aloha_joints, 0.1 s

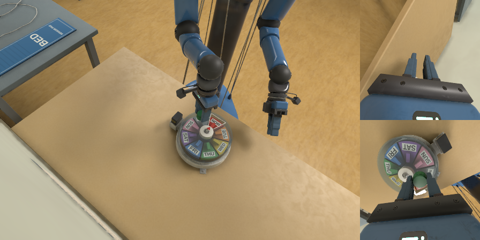R joints -30 25 93 0 -111 -104, 521 42 949, 9 6 -99, -71 -70 -11, 35. L joints 16 -23 120 0 -44 -89, 455 325 890, 77 22 -60, 57 19 80, 21. Torso joints 707. Base. Camera 1006 78 1677, -51 -12 -85, -34 94 7
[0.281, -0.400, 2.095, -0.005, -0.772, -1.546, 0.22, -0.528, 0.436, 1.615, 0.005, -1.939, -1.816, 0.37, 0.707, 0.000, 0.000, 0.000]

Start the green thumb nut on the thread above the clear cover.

[0.282, -0.400, 2.096, -0.004, -0.772, -1.547, 0.22, -0.547, 0.562, 1.413, 0.002, -1.920, -2.121, 0.00, 0.706, 0.000, 0.000, 0.000]
